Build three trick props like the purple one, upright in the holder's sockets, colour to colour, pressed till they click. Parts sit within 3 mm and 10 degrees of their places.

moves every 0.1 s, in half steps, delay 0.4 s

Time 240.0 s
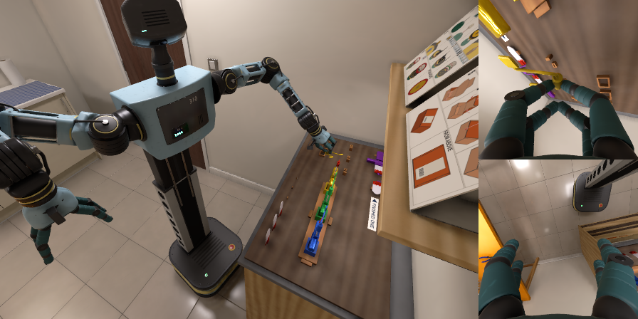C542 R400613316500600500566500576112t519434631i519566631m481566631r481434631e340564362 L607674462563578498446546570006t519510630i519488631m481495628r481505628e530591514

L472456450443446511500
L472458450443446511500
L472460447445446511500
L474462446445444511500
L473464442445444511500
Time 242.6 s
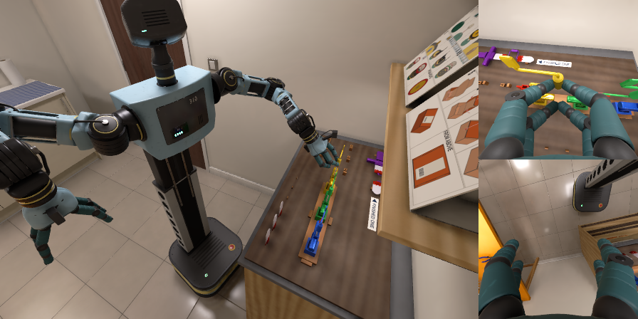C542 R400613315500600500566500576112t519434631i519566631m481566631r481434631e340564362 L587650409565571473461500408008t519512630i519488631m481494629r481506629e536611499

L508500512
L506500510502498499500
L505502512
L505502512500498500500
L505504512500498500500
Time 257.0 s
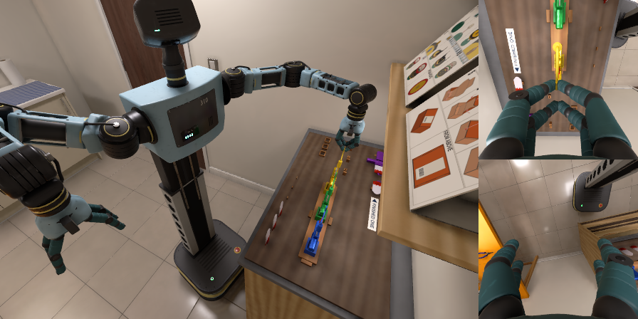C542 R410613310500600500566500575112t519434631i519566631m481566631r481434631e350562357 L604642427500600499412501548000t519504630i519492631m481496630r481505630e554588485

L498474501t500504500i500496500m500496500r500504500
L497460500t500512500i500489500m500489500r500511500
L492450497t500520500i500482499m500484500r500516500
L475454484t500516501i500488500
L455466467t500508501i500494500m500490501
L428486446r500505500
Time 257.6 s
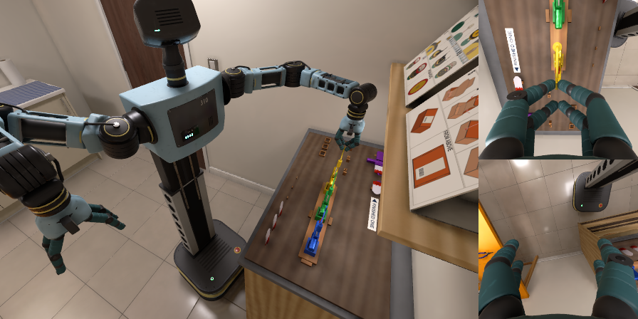C542 R410613310500600500566500575112t519434631i519566631m481566631r481434631e349562357 L604640427500600500412500548003t519507630i519488631m481492630r481508630e554588485

L407502430
L393518421m500499500
L386532419e509504476
L386548425
L387562429
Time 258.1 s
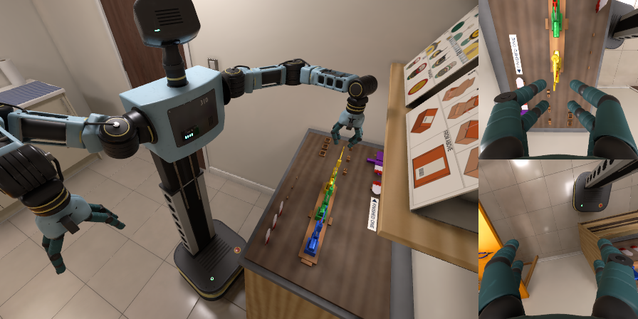C542 R410613310500600500566500575112t519434631i519566631m481566631r481434631e349562357 L596633421501600500412501548033t519524631i519475631m481476631r481524631e555587484

L393576437
L397586441
L402592443
L403596444
L404594443
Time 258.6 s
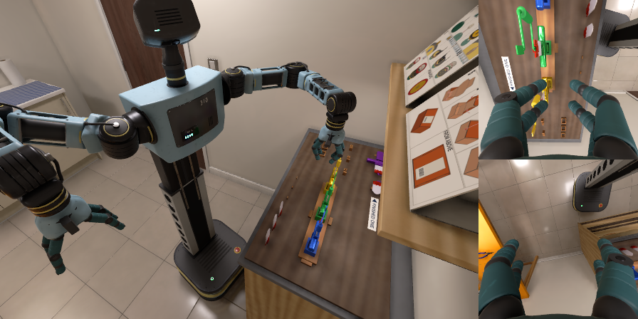C542 R409613310500600500566500575112t519434631i519566631m481566631r481434631e349562357 L573642404501600500412501548033t519524631i519475631m481476631r481524631e556589478

L405594440
L404588433e495542416
L404582427
L405574419
L406566415
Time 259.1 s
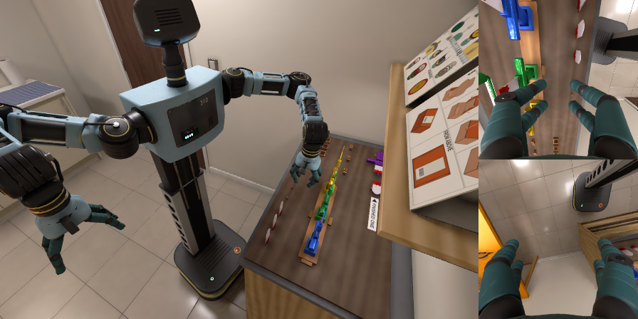C542 R410613310500600500566500575112t519434631i519566631m481566631r481434631e349562357 L553661392500600501412500548033t519524631i519475631m481476631r481525631e557598466

L412558415
L420550421
L439540439
L459530459e475516450
L480518480
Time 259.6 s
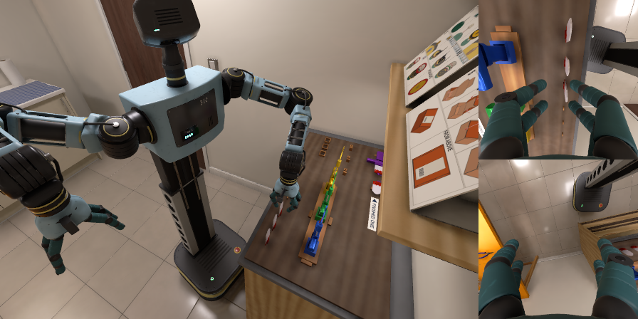C542 R409613310500600500566500575112t519434631i519566631m481566631r481434631e349562358 L534677376500600501412500548033t519524631i519475631m481476631r481525631e553607445

hold
hold
hold
hold
hold
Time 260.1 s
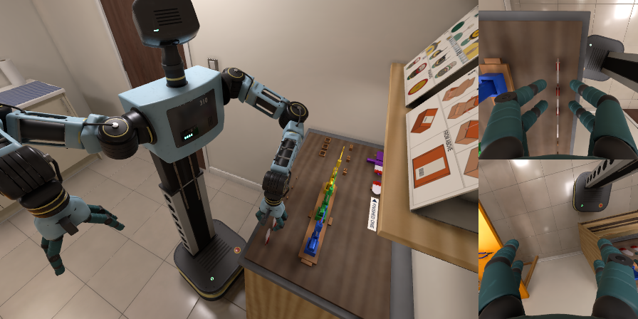C542 R409613310500600500566500575112t519434631i519566631m481566631r481434631e349562358 L523685365500600500412500548033t519524631i519475631m481476631r481525631e548611435

L498518501t500494500i500505500m500505500r500496501
L499540498
L499562498t500494500i500505500m500505500r500496500
L500570500500498500500t500494500i500505500m500505500r500494500
L500564503t500494500i500505500m500505500r500494500
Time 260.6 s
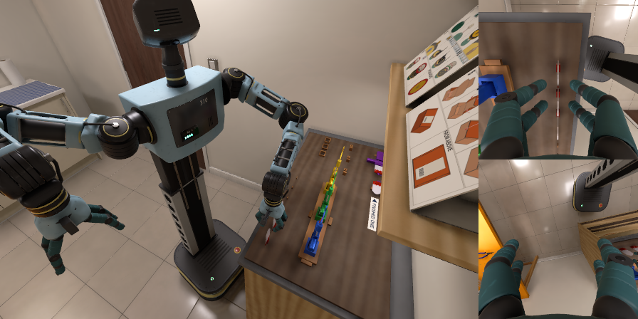C542 R409613310500600500566500575112t519434631i519566631m481566631r481434631e349562358 L523685365500600500412500548031t519523631i519476631m481476631r481524631e548611435

L500550503t500494500i500505500m500505500
L500530503t500494500i500505500m500505500r500495500
Lt500494500i500505500m500505500r500494500
Lt500494500i500505500m500505500r500494500
L500500503t500494500i500505500m500505500r500494500
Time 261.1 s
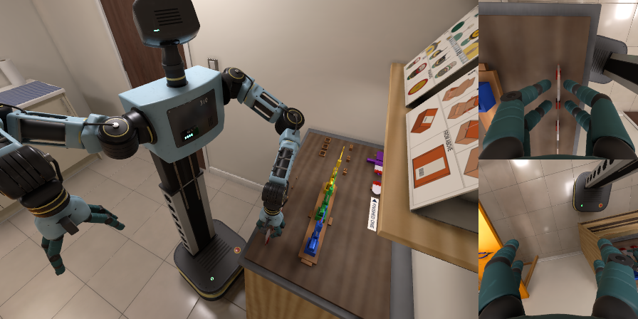C542 R409613310500600500566500576112t519434631i519566631m481566631r481434631e349562358 L523698364500600500412500547014t519513631i519483631m481484631r481517631e544617433

Li500505500m500505500r500494500
Lt500499500i500501500m500505500r500494500
Lt500499499m500505500
L500498503t500487493i500518491m500516492r500484491
L500488503t500476486i500533479m500530479r500470479
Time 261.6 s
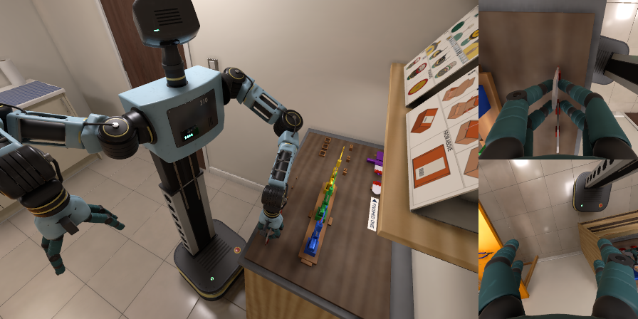C542 R409613310500600500566500575112t519434631i519566631m481566631r481434631e349562358 L523700364500600500412500547000t519506632i519489632m481491631r481509631e544618433

L500472503t500470479i500542466m500538466r500461465
L500450503t500472480r500463467e515474502
L503428500m500537468r500463467
L514404498
L530384492
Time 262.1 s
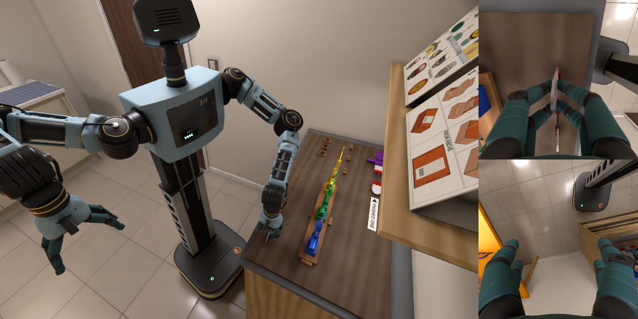C542 R409613310500600500566500575112t519434631i519566631m481566631r481434631e349562358 L523698364500600500412500547000t519503630i519490631m481495630r481505630e544618433

L552374489
L569374487
L580376491e524436509
L584378493
L584376493
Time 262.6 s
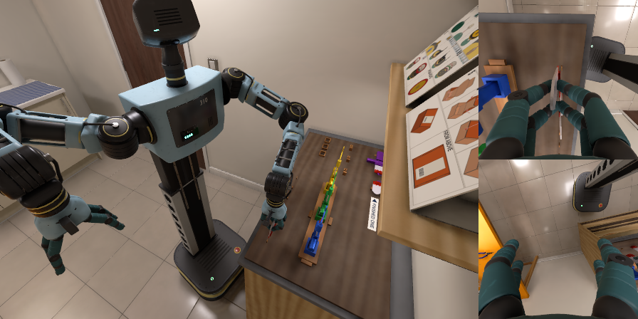C542 R409613310500600500566500575112t519434631i519566631m481566631r481434631e349562358 L527679363500600500412500547000t519502630i519490631m481495630r481504630e549609435

L581376492
L579374489
L576376486
L570382486
L565396486
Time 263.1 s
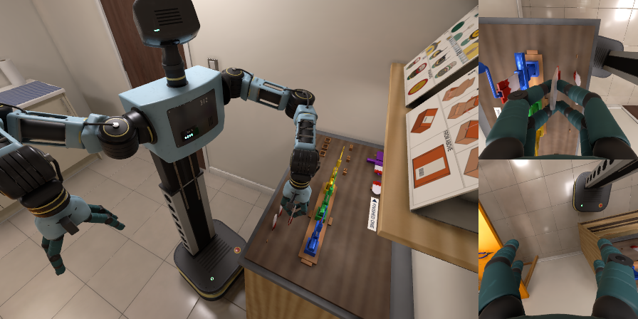C542 R409613310500600500566500575112t519434631i519566631m481566631r481434631e349562358 L544653360500600500412500547000t519502630i519490631m481495630r481504630e553596437

L550420490
L537446494
L521472497
Le496486493
Lt500474481i500542465
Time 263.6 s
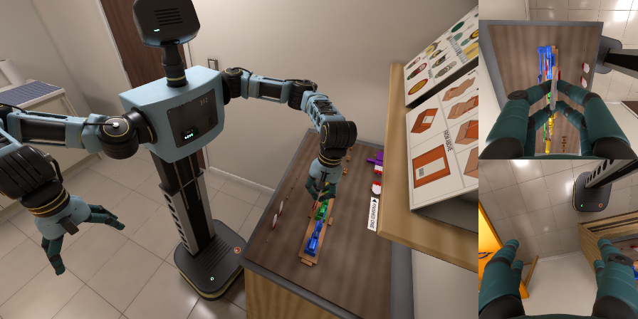C542 R409613310500600500566500575112t519434631i519566631m481566631r481434631e349562358 L559630357499600500412499547000t519502630i519490631m481495630r481504630e552586433

hold
hold
hold
hold
hold
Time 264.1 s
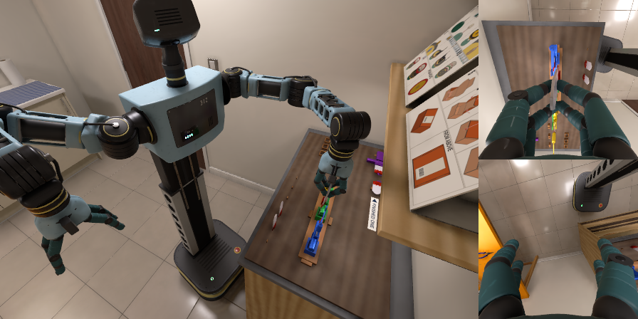C542 R409613310500600500566500575112t519434631i519566631m481566631r481434631e349562358 L561626356500600500412500547000t519503630i519491631m481495630r481504630e552583431

L500500506
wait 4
L504500502499502498500
L506500500499502496500
L507500499498500494500
L507500499498500494500
L507502499498500494500
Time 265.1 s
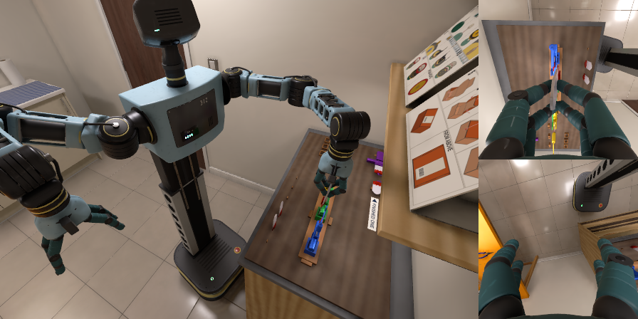C542 R409613310500600500566500575112t519434631i519566631m481566631r481434631e349562358 L562627356500600500412500547000t519503630i519491631m481495630r481504630e552583431

L507502499498500494500
L506506500498500494500
L503508500498500494500
L501510502
L500510503t500474482i500542464
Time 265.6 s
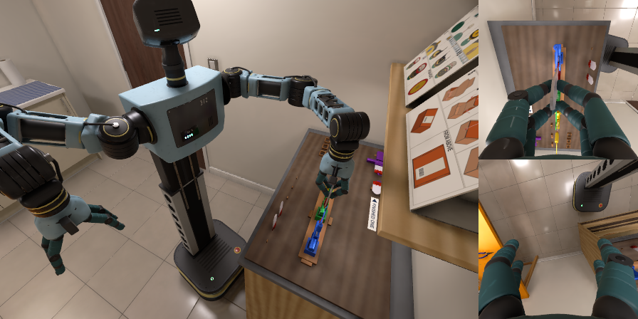C542 R409613310500600500566500575112t519434631i519566631m481566631r481434631e349562358 L563627355504600499412504548000t519503630i519491631m481495630r481504630e552583431

L501510504
L501512504
L501512504
L498512504
L498512504
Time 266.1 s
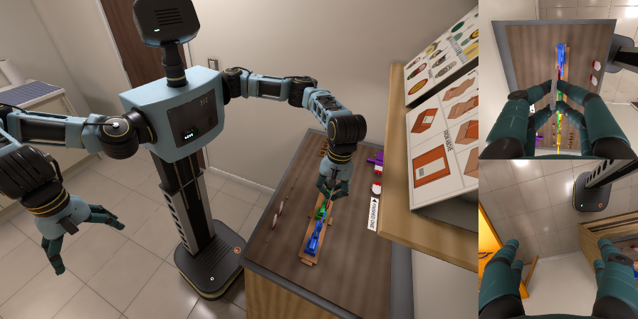C542 R409613310500600500566500575112t519434631i519566631m481566631r481434631e349562358 L564629355507600498412507548000t519503630i519491631m481495630r481504630e552584432

L500512503
L500512503
L500512503
L500514503
L501514504
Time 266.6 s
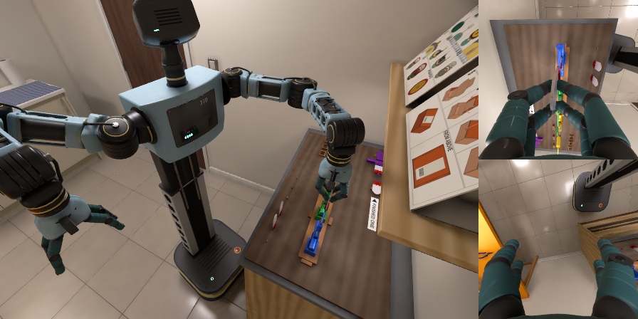C542 R409613310500600500566500575112t519434631i519566631m481566631r481434631e349562358 L564631355507600498412507548000t519503630i519491631m481495630r481504630e552585432

L503516503
L503516503
L500516503
L500518503
L501518504
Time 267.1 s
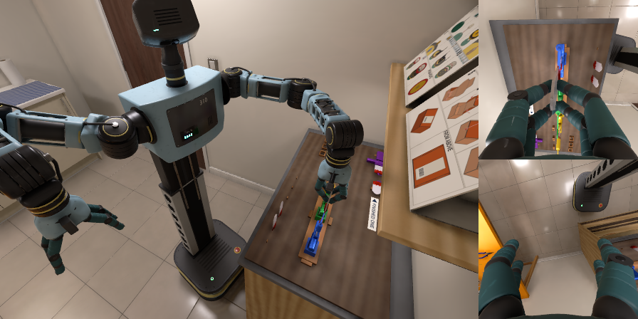C542 R409613310500600500566500575112t519434631i519566631m481566631r481434631e349562357 L564633355507600497412507548000t519503630i519491631m481495630r481504630e552586432

L503500503500500500500
Lt500473480i500541467
hold
hold
hold
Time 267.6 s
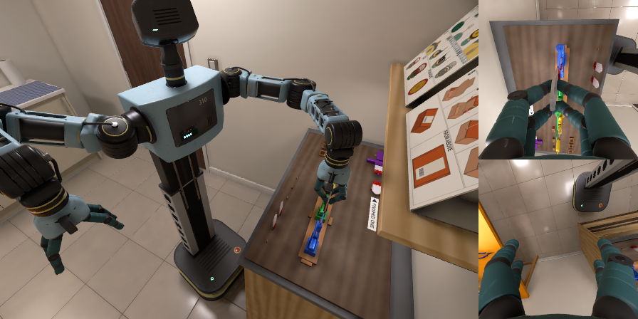C542 R409613310500600500566500575112t519434631i519566631m481566631r481434631e350562357 L563633355507600496412508548000t519503630i519491631m481495630r481504630e552587433

hold
hold
hold
L501500504503500500500t500477485i500535475m500531476r500468475
L501496504t500491495i500515493m500513493r500486493
